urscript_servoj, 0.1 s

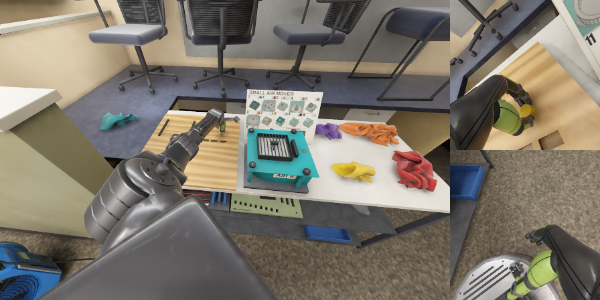R joints -31 14 0 63 85 -17 1, 141 -259 501, 16 70 -69, 54 -65 -53, 96, tips 15 -12 123, 21 106 124, 4 106 125, -13 107 122, -28 104 102. L joints 37 44 -10 41 26 -48 25, 533 646 798, 1 1 -100, -70 -71 -1, 20, tips 15 -28 124, 24 -61 125, 6 -65 125, -9 -41 57, -21 -41 52. Torso joints 454. Base. Head 50 47. Camera 72 63 1424, 44 53 -73, 77 -64 0
servoj([-0.5415, 0.2459, 0.0005, 1.1023, 1.4807, -0.2950, 0.0127]) # right
rq_move(0) # right
set_thumb([0.015, -0.012, 0.123]) # right
set_index([0.021, 0.106, 0.124]) # right
set_middle([0.004, 0.106, 0.125]) # right
set_ring([-0.013, 0.107, 0.122]) # right
set_little([-0.028, 0.104, 0.102]) # right
servoj([0.6422, 0.7722, -0.1753, 0.7128, 0.4557, -0.8413, 0.4388]) # left
rq_move(202) # left
set_thumb([0.015, -0.028, 0.124]) # left
set_index([0.024, -0.061, 0.125]) # left
set_middle([0.006, -0.065, 0.125]) # left
set_ring([-0.009, -0.041, 0.057]) # left
set_little([-0.021, -0.041, 0.052]) # left
set_torso([0.454])
set_base([0.000, 0.000, 0.0000])
set_head([0.8774, 0.8129])

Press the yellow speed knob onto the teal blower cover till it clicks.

servoj([-0.5414, 0.2459, 0.0007, 1.1021, 1.4814, -0.2952, 0.0118]) # right
servoj([0.6295, 0.8075, -0.1613, 0.8104, 0.4649, -0.9270, 0.4552]) # left
rq_move(241) # left
set_thumb([0.016, -0.039, 0.122]) # left
set_index([0.023, -0.056, 0.124]) # left
set_middle([0.006, -0.059, 0.123]) # left
set_ring([-0.010, -0.042, 0.056]) # left
set_little([-0.021, -0.041, 0.051]) # left
set_base([0.000, 0.000, -0.0001])
